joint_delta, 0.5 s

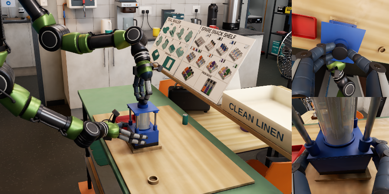R joints 2 -10 66 109 -45 -27, 526 -159 73, 96 0 -28, 0 -100 0, 118, tips 0 -68 146, 12 67 147, -12 67 147. L joints -34 29 70 31 -74 128, 550 -158 216, -1 2 -100, 10 -100 -2, 22, tips 0 20 144, 12 -18 146, -12 -19 146. Torso joints 845. Base. Camera 167 -1205 644, 33 88 -35, 94 -35 1

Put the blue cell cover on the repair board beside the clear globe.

R500502499499501501501t500500500i500500500m500500500 L462457569264624923484t500483494i500512496m500512496 B500500500
